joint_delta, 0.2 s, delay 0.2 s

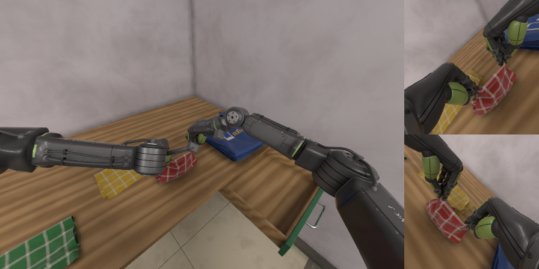R joints 79 21 -75 72 100 -49 -23, 583 38 886, 2 27 -96, 41 87 26, 0, tips 13 44 124, 22 51 126, 3 53 124, -13 47 122, -28 49 109. L joints 103 37 -109 121 41 -84 111, 512 127 886, 27 -2 -96, -93 -28 -25, 0, tips 15 -40 125, 22 -51 126, 4 -48 126, -13 -47 121, -27 -49 109. Torso joints 311. Base. Head 0 36. Camera 111 1 1296, 81 0 -59, 0 -100 0

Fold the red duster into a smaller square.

R466556483579477524518501t508538477i496474487m501491496r500501500l500501500 L459460487520474466561500t506459476i496527486m501512492l500500500 B500500500 E500501
